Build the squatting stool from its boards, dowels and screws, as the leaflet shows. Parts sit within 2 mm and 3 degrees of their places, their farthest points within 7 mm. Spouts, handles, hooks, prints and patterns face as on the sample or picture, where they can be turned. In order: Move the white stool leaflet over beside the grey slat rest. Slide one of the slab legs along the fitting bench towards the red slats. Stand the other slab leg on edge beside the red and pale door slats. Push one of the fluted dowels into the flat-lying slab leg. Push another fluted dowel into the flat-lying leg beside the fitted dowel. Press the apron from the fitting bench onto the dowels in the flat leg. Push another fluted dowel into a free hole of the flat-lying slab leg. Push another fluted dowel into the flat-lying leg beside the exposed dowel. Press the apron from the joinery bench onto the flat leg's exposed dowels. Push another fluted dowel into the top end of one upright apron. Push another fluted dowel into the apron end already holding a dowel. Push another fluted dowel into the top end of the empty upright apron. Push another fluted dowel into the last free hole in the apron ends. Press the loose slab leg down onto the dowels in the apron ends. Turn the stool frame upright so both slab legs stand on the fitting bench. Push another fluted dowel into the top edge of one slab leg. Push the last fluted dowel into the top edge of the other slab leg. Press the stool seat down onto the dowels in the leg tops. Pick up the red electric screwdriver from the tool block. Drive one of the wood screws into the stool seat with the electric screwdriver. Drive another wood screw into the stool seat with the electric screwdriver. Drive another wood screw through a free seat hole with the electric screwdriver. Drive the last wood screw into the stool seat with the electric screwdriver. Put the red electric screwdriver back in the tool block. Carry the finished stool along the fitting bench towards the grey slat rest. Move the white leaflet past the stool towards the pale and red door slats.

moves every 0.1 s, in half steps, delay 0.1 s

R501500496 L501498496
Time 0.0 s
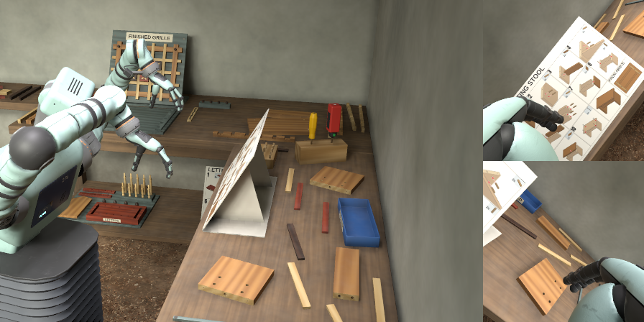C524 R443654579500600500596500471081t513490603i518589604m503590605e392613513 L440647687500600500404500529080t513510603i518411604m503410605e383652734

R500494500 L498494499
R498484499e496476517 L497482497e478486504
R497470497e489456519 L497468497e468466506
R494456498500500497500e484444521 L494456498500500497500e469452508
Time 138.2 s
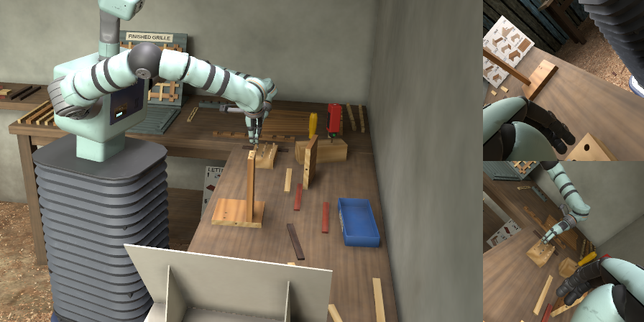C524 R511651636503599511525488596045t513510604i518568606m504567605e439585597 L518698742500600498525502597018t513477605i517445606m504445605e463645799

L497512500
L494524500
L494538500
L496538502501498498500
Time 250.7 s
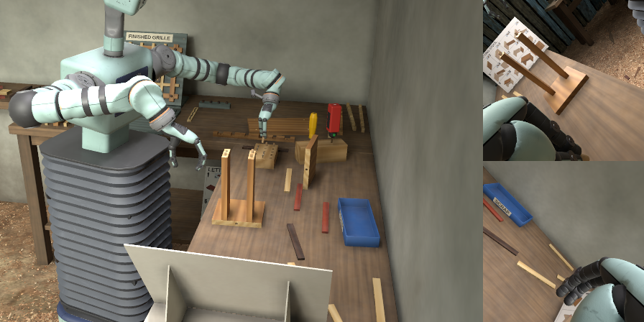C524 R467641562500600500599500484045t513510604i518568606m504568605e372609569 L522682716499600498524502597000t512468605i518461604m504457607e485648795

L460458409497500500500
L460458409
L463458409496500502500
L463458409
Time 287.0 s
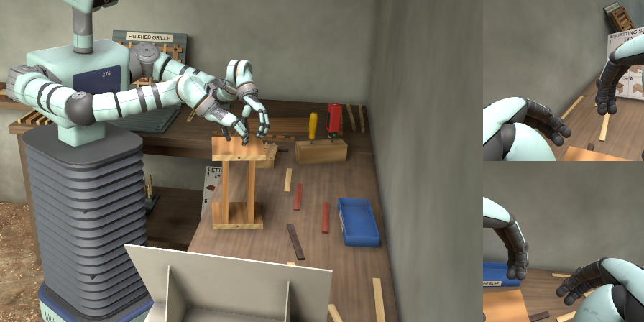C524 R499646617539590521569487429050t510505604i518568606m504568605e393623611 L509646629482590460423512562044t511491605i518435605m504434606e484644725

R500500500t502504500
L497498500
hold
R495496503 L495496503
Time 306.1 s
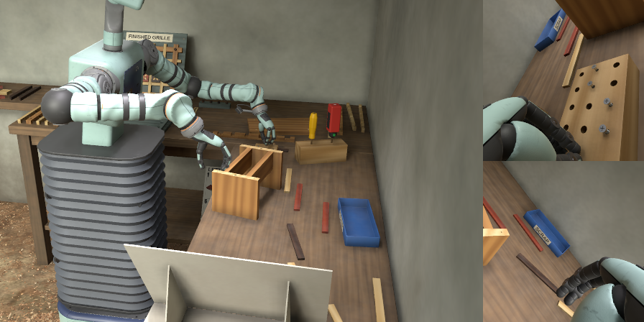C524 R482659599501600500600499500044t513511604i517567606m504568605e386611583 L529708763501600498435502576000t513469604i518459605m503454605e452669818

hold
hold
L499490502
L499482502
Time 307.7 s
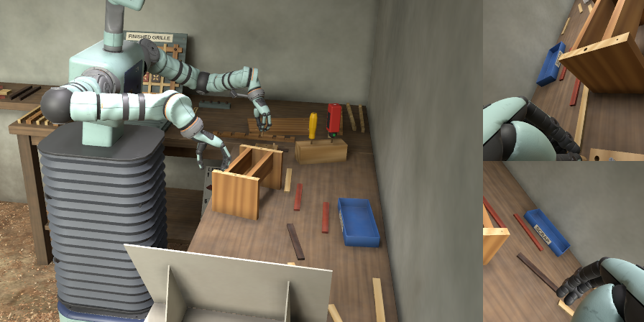C524 R482659599500600500600500500044t513511604i517567606m504568605e386611583 L522683735501600498441502581000t513468604i517459604m503455604e465661810

L473464410498508499500
L473466410497508500500
L474468408497508500500e528494429
L474474408498508499500
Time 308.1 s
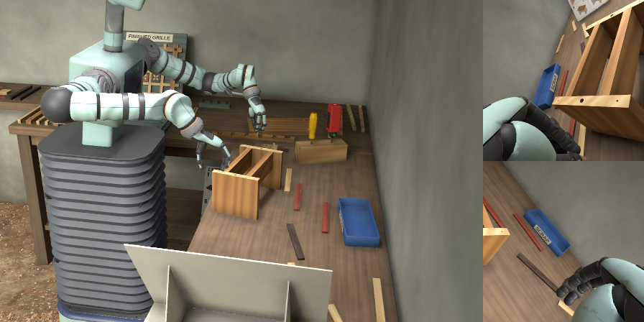C524 R482659599500600500600500500044t513511604i517567606m504568605e386610583 L517676715501600497446503584000t513468604i517459605m504454605e473658797

L472478407497508497500
L472480407496508499500
L472486407497508500500
L471490406498508499500
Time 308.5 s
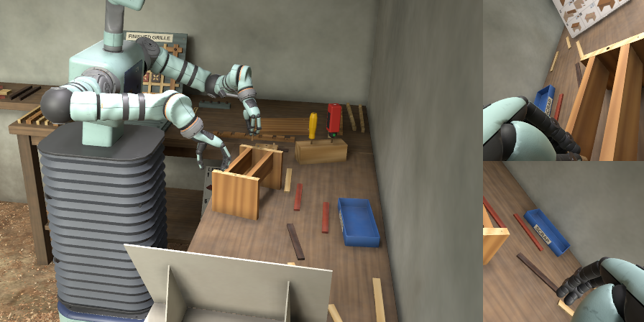C524 R482659599500600500600500500044t513511604i517567606m504568605e386611583 L511671693502600496451505587000t513468604i517459605m504454605e478656780

L471492406497508497500
L472494407496508499500
L472496407497508500500
L474496405498508499500e495468421
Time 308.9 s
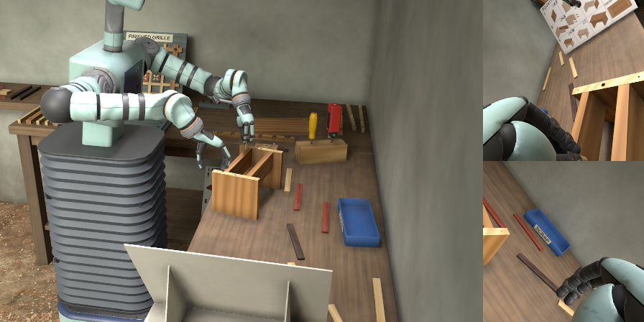C524 R482659599500600500600500500044t513511604i517567606m504568605e386610583 L505670671502600495457506590000t513468604i517459605m504454605e479652762

L474498405497508497500e489466421
L473500410497508497500
L476512424497506497500
L482526442496504499500
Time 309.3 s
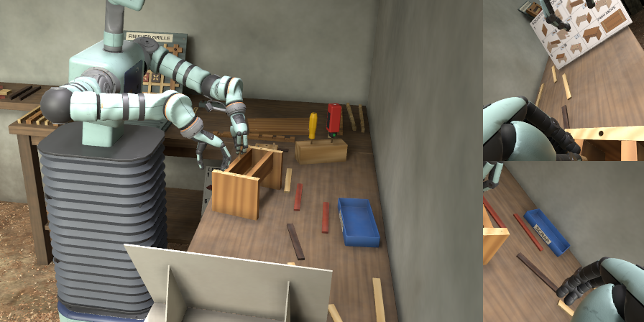C524 R482659599500600500600500500044t513511604i517567606m504568605e386610583 L500670650502600494463506593000t513468604i517459605m504454605e476646744

L491528471497502500500
L497524495e495502493
L499514504
hold
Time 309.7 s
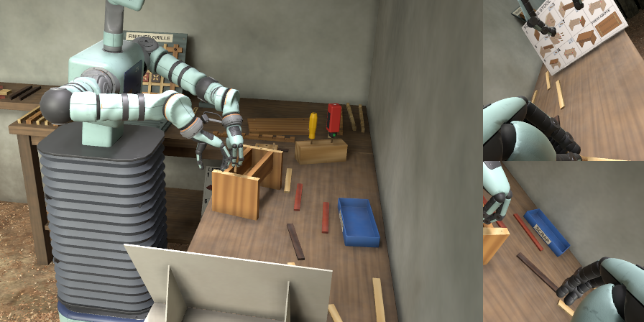C524 R482659599501600501600499500044t513511604i517567606m504568605e386610583 L497677641502600493465507593000t513468604i517459605m504454605e472646737

hold
hold
L497498503
L498500506
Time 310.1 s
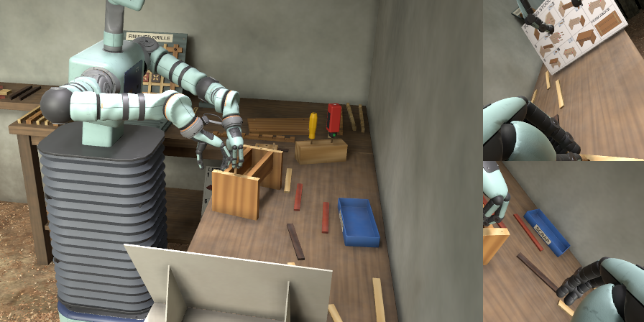C524 R482659599501600501600499500044t513511604i517567606m504568605e386610583 L497677641502600493465507593000t513468604i517459605m504454605e472646737

L499500504
L500500503
L499500502
L499500502
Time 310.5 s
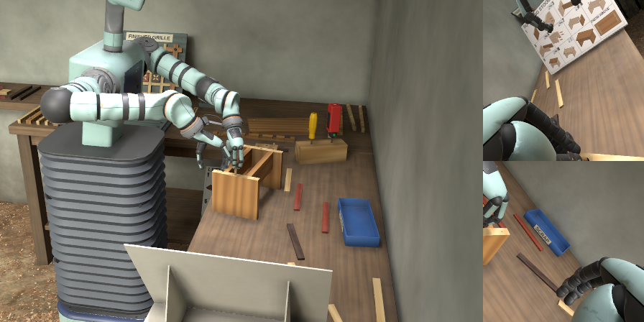C524 R482659599501600501600499500044t513511604i517567606m504568605e386610583 L498678641502600493465507593000t513468604i517459605m504454605e472646738

L497500503
L497498503m500504498
hold
hold
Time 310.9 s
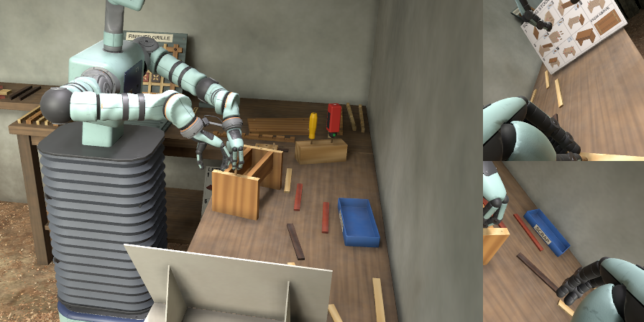C524 R482659599501600501600499500044t513511604i517567606m504568605e386610583 L498679641502600493465507593000t513468604i517459605m504454605e472647738

hold
hold
L497496503
hold
L498496506
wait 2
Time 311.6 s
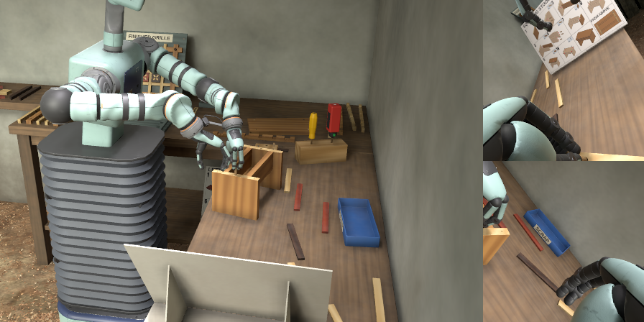C524 R482659599501600501600499500044t513511604i517567606m504568605e386610583 L498679642502600493465507593000t513468604i517459605m504455605e472647738

L499496502
L499498502
hold
L497500503t500498500m500502499
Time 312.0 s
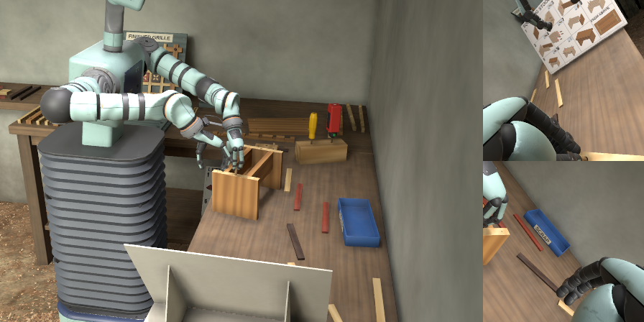C524 R482659599501600501600499500044t513511604i517567606m504568605e386610583 L498679642502600493465507593000t513468604i517459605m504455605e472647738

Lt500499500i500501500m500501500
Lt500501500i500499500m500499500
Lt500502500i500498500m500498500
Lt500503500i500497500m500498500
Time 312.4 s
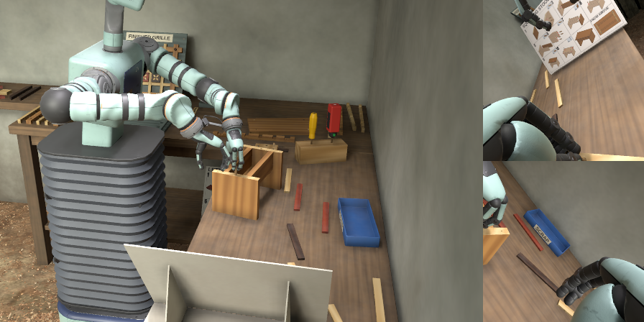C524 R482659599501600501600499500044t513511604i517567606m504568605e386610583 L497679641502600493465507593001t513469604i518458605m503453605e472647738

Lt500504500i500497500m500497500
Lt500506500i500488500m500493500
Lt500504500i500487500
Lt500503500i500487499
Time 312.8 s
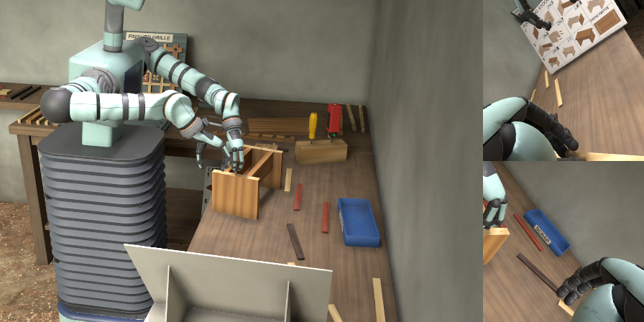C524 R482659599501600501600499500044t513511604i517567606m504568605e386610583 L498679642502600493465507593011t512474604i518451605m503448605e472647738

Li500496500
Li500501500
L497494503i500503501
L497484503
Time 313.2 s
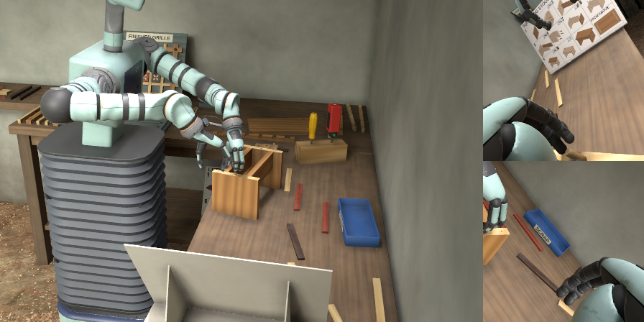C524 R482659599501600501600499500044t513511604i517567606m504568605e386610583 L498679642502600493465507593018t513475604i518444605m503445605e472647738

L497470503
L501468496
L506480484e498464477
L507490480e497462476
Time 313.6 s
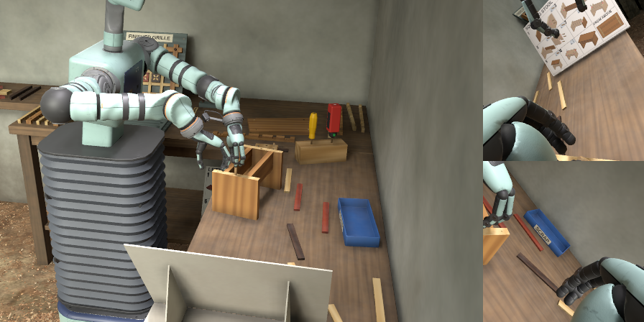C524 R482659599501600500600499500044t513511604i517567606m504568605e386610583 L498675640502600493465507593017t513476604i518446605m503445605e473644737

L506496487e496476480
L502504494e496488489
L500508500e498494496
L497518503
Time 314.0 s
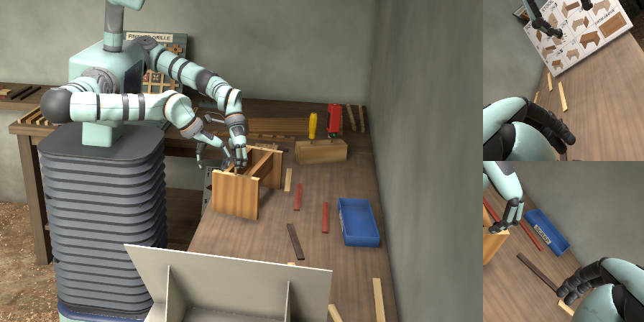C524 R482659599501600501600499500044t513511604i517567606m504568605e386610583 L500675637502600493465507593017t513476604i518446605m503445605e472639734

L496528507e502502501
L496534507e502502504
L498538506e497512500
L499532504t501504502
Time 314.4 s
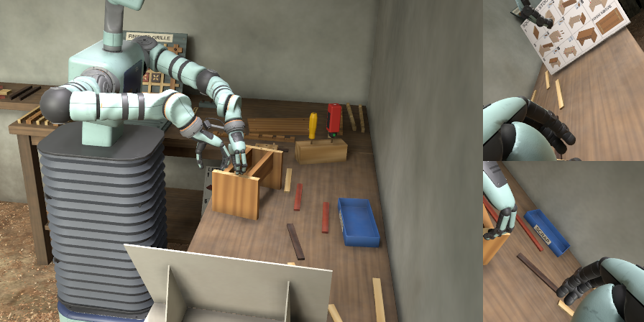C524 R481659599501600500600499500044t513511604i517567606m504568605e386610583 L499680638502600493465508593014t512473603i518446605m503445605e473639734

L500526503
L502526501t502508503
Lt503510504
Lt503512504
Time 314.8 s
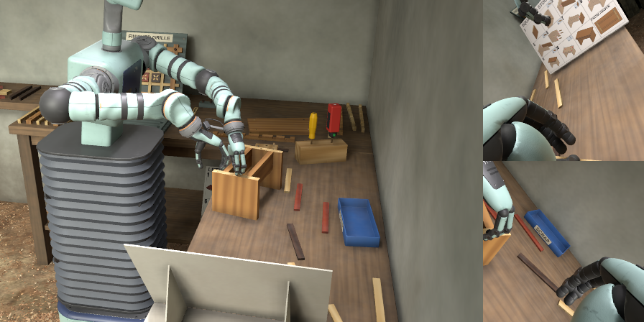C524 R481659599501600500600499500044t513511604i517567606m504568605e386611583 L499681639502600493465508593011t511469602i518446605m503445605e473639734

L504518498t503513504
L503506497t504514504
L503482503t503514503
L504448511t503514502
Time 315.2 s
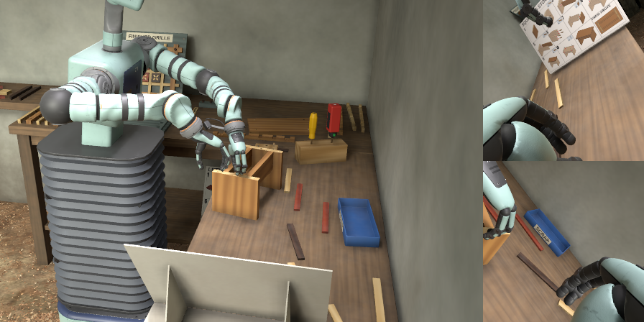C524 R481659599500600501600500500044t513511604i517567606m504568605e386611583 L499680638502600494465507593016t513474605i518446605m503445605e473638734

L510436538t500503500
R493492508 L518460577t498495499
L525484602500502500500t498493499
L530496606t499494499
